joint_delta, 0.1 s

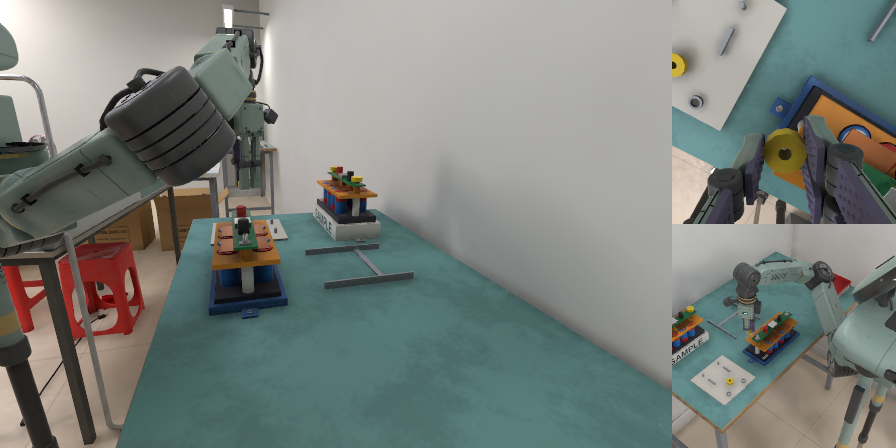R joints 41 110 -59 112 121 -109 -129, 576 129 164, 1 0 -100, 51 -86 0, 25. Torso joints 517. Camera 550 -599 284, 29 91 -29, 96 -29 2

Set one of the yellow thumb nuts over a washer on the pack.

R549475519537505488269495 T501
